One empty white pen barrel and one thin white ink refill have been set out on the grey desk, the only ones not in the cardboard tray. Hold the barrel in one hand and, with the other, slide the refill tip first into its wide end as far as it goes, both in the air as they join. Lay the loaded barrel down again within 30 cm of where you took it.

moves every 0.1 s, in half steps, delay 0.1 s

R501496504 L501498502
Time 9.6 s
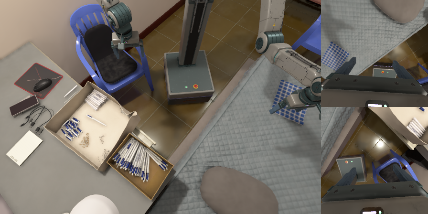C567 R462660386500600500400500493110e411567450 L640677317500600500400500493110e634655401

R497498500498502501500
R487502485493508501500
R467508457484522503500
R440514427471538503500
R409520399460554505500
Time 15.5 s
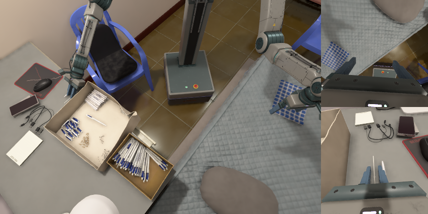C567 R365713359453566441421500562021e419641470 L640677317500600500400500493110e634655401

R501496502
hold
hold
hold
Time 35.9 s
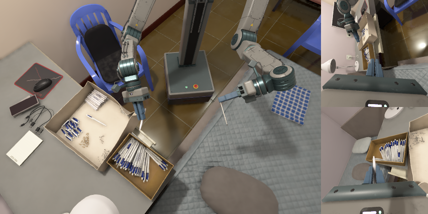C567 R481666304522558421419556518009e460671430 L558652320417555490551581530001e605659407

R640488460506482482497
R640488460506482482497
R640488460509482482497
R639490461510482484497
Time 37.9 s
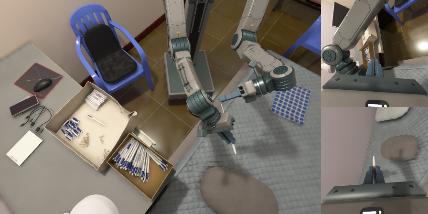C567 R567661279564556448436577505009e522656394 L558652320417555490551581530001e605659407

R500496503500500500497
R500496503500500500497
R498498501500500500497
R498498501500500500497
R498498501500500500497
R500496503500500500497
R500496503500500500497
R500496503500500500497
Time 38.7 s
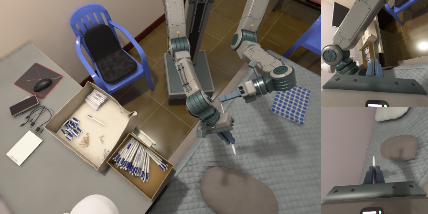C567 R567661279564556448437577505009e522656394 L558652320417555490551581530001e605659407

R500498503500500500497
R500498503500500500497
R501496502500500500497
R501496502500500500497
R501496502500500500497
R501496504500500500497
R501496504498500501497
R501496504498500501497
R501498502500500500497
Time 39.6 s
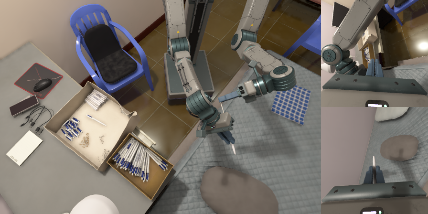C567 R567661279564557448436577505009e522656394 L558652320417555490551581530001e605659407

R501498502500500500497
R501498502500500500497 L500498500
R500496503500500500497 L500500500
R500496503500500500497 L500502497
R500496503500500500497 L501502494
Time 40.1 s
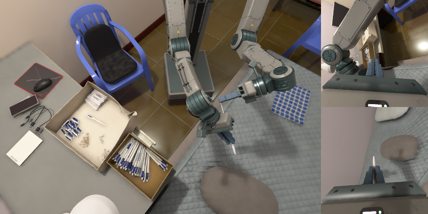C567 R567661279564557448436577505009e522656394 L558652319417555490551581530001e605659407

R500496503500500500497 L502502490
R501498502500500500497 L504502486
R501498502500500500497 L506502485
R501498502500500500497 L506502482
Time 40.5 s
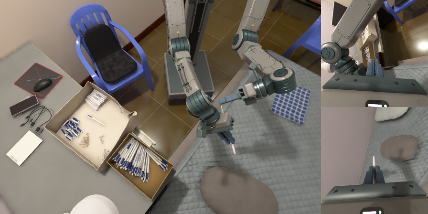C567 R567661279564557448436577505009e522656394 L558653317417555490551581530001e606658406

R500496503499500498497 L508502478
R500496503499500498497 L507504471
R500496503500500500497 L509506464
R501496502500500500497 L510508458
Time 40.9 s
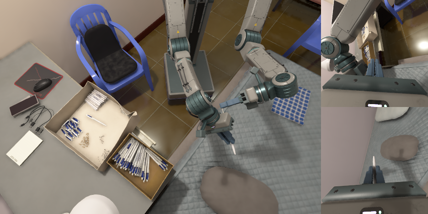C567 R567661279564556448437577505009e522656394 L559654313417555490551581530001e608656404

R501496502500500500497 L512508454
R503498503500500500497 L512508454
R501498504500500500497 L512508454
R501498504500500500497 L511508457
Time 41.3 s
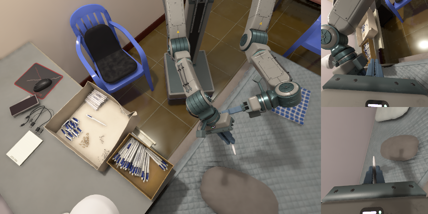C567 R567661279564556448437577505009e522656394 L561656305417555491551581530001e611650398

R500496503498500501497 L510506461
R500496503498500501497 L509504467
R500496503500500500497 L507504474
R500496503500500500497 L506502482
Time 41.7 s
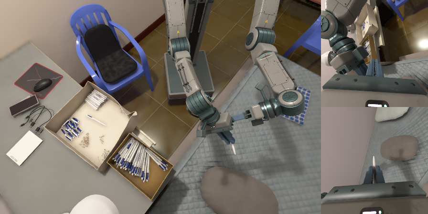C567 R567661279564556448436577505009e522656394 L562657298417555490551581530001e614642393

R500496503500500500497 L503500487
R500496503500500500497 L502498493
R501498502500500500497
R501498502500500500497
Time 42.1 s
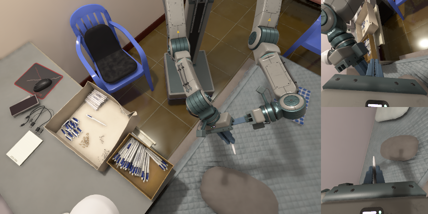C567 R567661279564556448437577505009e522656394 L563658296417555490551581530001e615640391

R501498502500500500497
R500496503500500500497
R500496503500500500497
R500496503500500500497 L501498502
R500496503500500500497 L502500499
R500496503500500500497 L503500495
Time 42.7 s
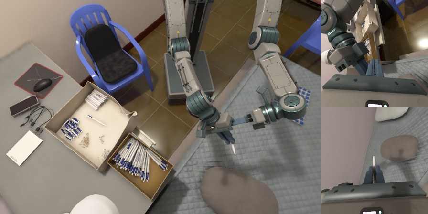C567 R567661279564556448437577505009e522656394 L563658295417555490551581530001e615639391

R500498503500500500497 L502500493
R501498502500500500497 L502500493
R501498502500500500497
R501496502500500500497 L502496499
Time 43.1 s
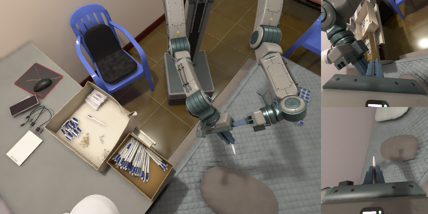C567 R567661279564556448437577505009e522656394 L563658294417555490551581530001e616637390

R501496504500500500497
R501496504500500500497
R501496504500500500497
R500498503500500500497
R500498503500500500497
R500498503500500500497 L500498503500500500510
R500496503500500500497
hold
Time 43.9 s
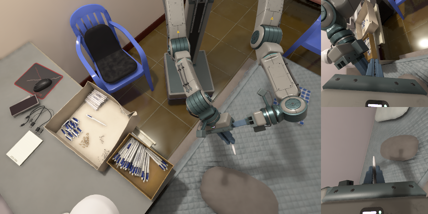C567 R567661279564556448437577506009e522656394 L563658294417555490551581530001e616637389

R501496504498500501497
L501496504
L500494510
L498494517
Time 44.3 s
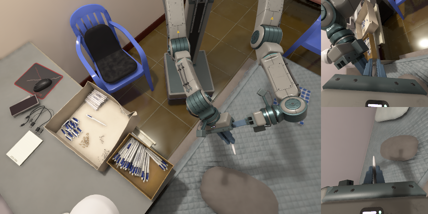C567 R567661279564557448436577505009e522656394 L563658294417555491551581530011e616637389

L496492521
L495492522
L497494518
hold
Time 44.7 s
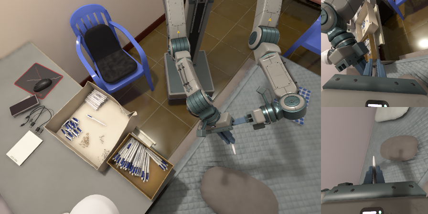C567 R567661279564556448436577505009e522656394 L563658296417556490551581530011e615641392

hold
hold
L501498502500500500488
hold
hold
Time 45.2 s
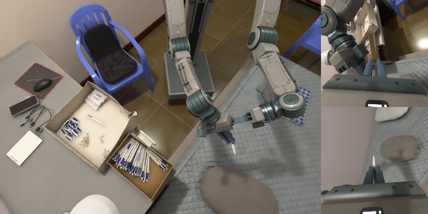C567 R567661279564557448436577505009e522656394 L562658297417556491551581530011e614641392

L501496504
hold
hold
hold
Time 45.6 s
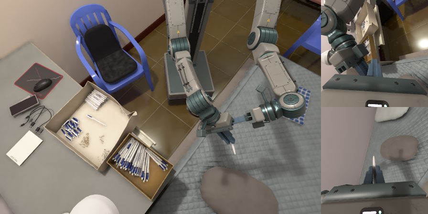C567 R567661279564556448436577505009e522656394 L563657297417556490551581530000e615641392

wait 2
L502498499
L502498493
L502498490
R501496502500500500497 L504498489
R500496503500500500497 L502500490
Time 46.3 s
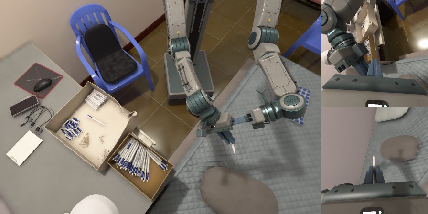C567 R567661279564556448436577505009e522656394 L563658296417556491551581530000e615640391

R500496503500500500497 L504500492
R500498503500500500497 L503500495
R500498503500500500497 L502498496
R500496503 L501496504
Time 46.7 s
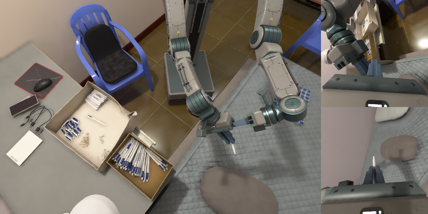C567 R567661279564557448436577505009e522656394 L563658294417555491551581530000e616637389

hold
R501494504500500500497
hold
hold
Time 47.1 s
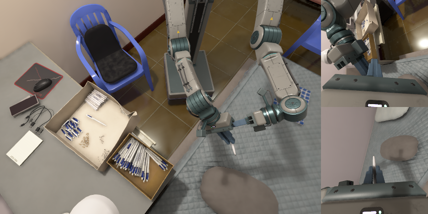C567 R567660279564557448436577505009e522656394 L563658294417556490551581530000e616638390

hold
R500498503500500500497
R500498503500500500497
R500498503500500500497 L504492507
R500496503500500500497 L513484515
R489498506500502500497 L531472522
R467500514500504503497 L550458526
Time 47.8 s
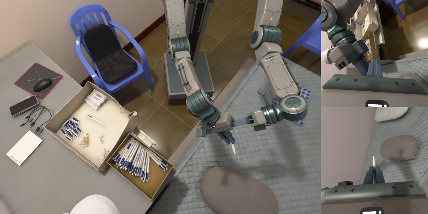C567 R567661279564557448436577505009e522656394 L564657295417556490551581530000e616638390

R435504522500508503497 L564450525500500500540
R403504533498512504497 L572446521
R378506540498514504497 L566450518
R366508545498516504497 L557458513
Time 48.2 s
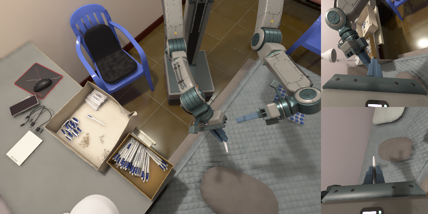C567 R556662282560558444435576509009e514663399 L575649298417556490551581530016e622642392

R362506546498516504497 L539470510
R363506548498516501497 L524480507
R363504548497516503497
R363504548497516503497
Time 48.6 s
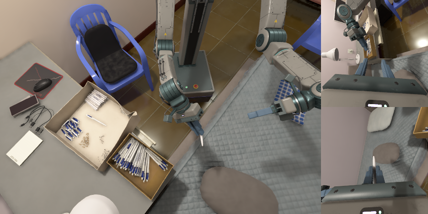C567 R535663289554558439435575513009e502668405 L581645300417556490551581530040e625642391

R363504545497516503497 L500498503
R363504545497516503497
R363502545495516504497
R363502547497518505497
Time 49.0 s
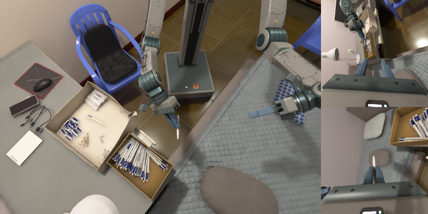C567 R512664296548558434435574518009e483672414 L581645300417556490551581530040e625642391

R363500547497518505497
R363500547497518505497
R362500546498518507497
R362500546499518508497
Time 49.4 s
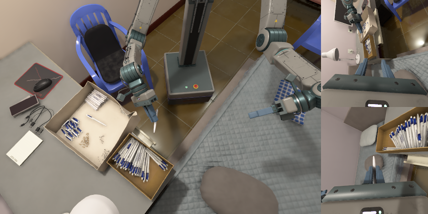C567 R486665304538558427435573524009e457668429 L581645300417556490551581530040e625642391

R362500546498518510497
R362500546499520511497
R362502546499520511497
R362502546500520513497
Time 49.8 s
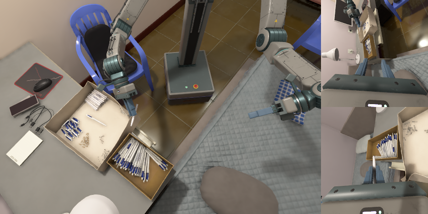C567 R466666311528558424435570530009e443662439 L581645300417556490551581530040e625642391

R360502547500520513497
R362502549503520513497
R362504549504518515497
R362504549505518516497
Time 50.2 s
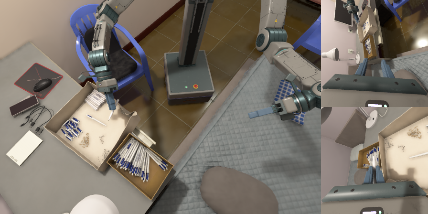C567 R442667318515560422434565537009e427648451 L581645300417556490551581530040e625642391

R362506549505518516497
R361508552507518518497
R363512553508518519497
R363514553511518520497
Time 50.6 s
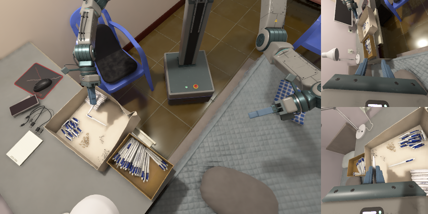C567 R419669326502564423433558546009e415632459 L581645300417556490551581530040e626642391

R364518555511516520500
R365524559514516520500
R367532562516514523497
R371540564520512525497
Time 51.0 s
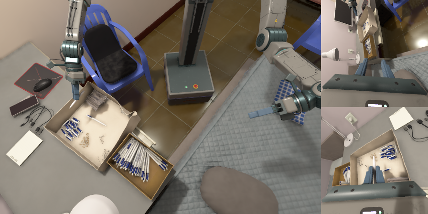C567 R393673336485568428432545557009e409614464 L581645300417556490551581530040e626642391

R380552565522508526500
R390568567523504528500
R404584569520502530500
R418596567518498532500
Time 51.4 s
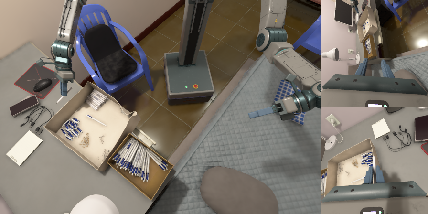C567 R375681345474573437429530564009e409615465 L581645300417556490551581530040e626642391

R436602560513496531500
R452600552508494529500
R467590542504494527500
R478576533500496526500
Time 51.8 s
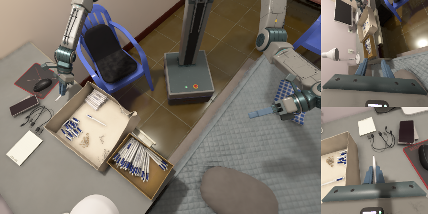C567 R362700355461572442424510564009e414631467 L581645300418556490551581530040e626642391

R486562524499498521500
R492546519498498517497
R496530514499498511497
R498514510498498507497
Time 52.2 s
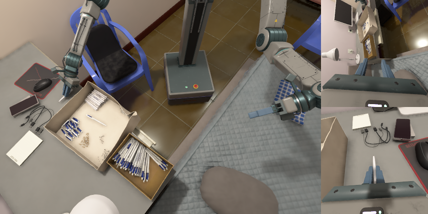C567 R359711359454567441422501562009e419639468 L581645300418556490551581530040e626642391

R501502504500500503497
R503498503498500501497
R501496502500500500497
R501496502500500500497
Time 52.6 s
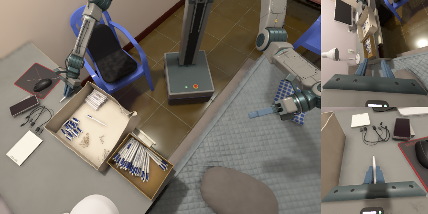C567 R359712360453566441422500562009e419640468 L581645300418556490551581530040e626642391

R501494502500500500497
R503494503500500500497
R503494503500500500497
R503496503500500500497
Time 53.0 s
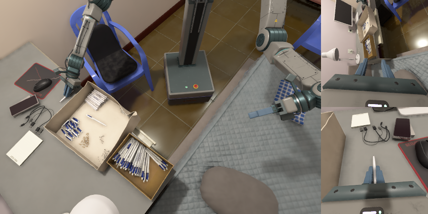C567 R359712359453566441422500562009e419640468 L581645300418556490551581530040e626642391

R503496503500500500497
R503496503500500500497
R503496503500500500497
R501494502500500500497
R503494500498500501497
R501494502498500501497 L504496502
R503496503500500500497
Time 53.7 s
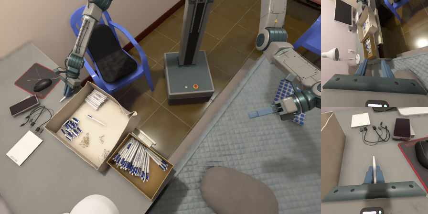C567 R359712359453566441422500562009e419640468 L581645300418556490551581530040e626642391

R503496503500500500497
R503496503500500500497
R503496503500500500497
R503496503500500500497
R503496503500500500497
R501496502500500500497
R501498502500500500497
R501498502500500500522
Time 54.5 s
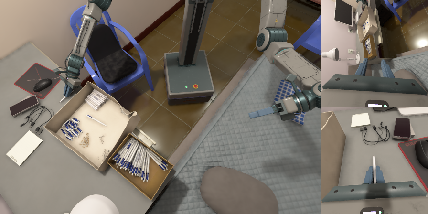C567 R359712360453566441421500562009e419640468 L581645300418556490551581530040e626642391

hold
R503496503
hold
hold
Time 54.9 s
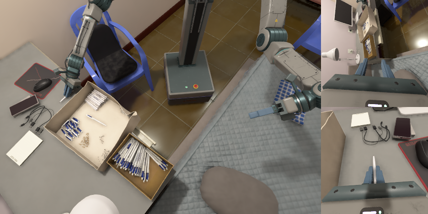C567 R359713359453566441421500562010e419641468 L581645300418556490551581530040e626642391

hold
hold
hold
R504486502
R504472502498502501500
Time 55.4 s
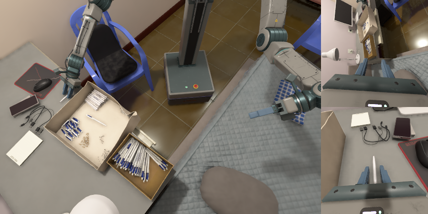C567 R359713360453566441421500562031e419640468 L581645300418556490551581530040e626642391

R503448503497502503500
R505426506495506504500
R506408508494508505500
R512402508492512506500
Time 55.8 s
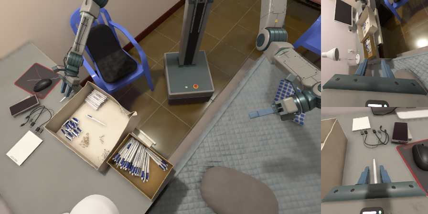C567 R359705360451564441423500564031e414630471 L581645300417556490551581530040e626642391

R515408509491512508500
R515422509491512508500 L503498503
R514444507492508506500
hold
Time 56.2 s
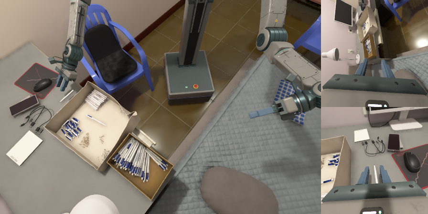C567 R360692361445560441427499568031e409615471 L581645300417556490551581530040e626642391

hold
hold
hold
hold
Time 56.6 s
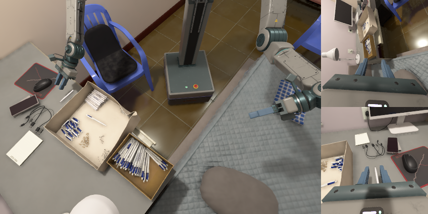C567 R361689361443558441428500569031e408608469 L581645300418556490551581530040e626642391

hold
hold
R504492505
R505492506
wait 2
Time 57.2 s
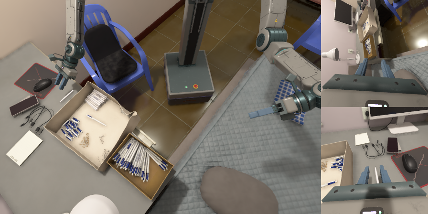C567 R361689361443558441428500569031e407608469 L581645300418556490551581530040e626642391

R502494506
hold
hold
hold
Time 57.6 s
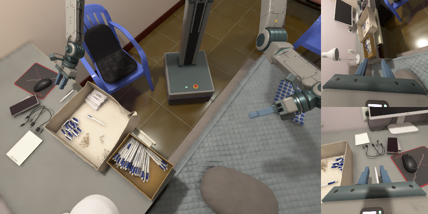C567 R362688361443558441428500569031e407607468 L581645300418556490551581530040e626642391

hold
hold
hold
hold
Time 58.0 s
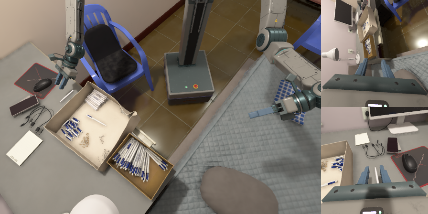C567 R362688361443558441428500569031e407607468 L581645300418556490551581530040e626642391

hold
hold
hold
hold
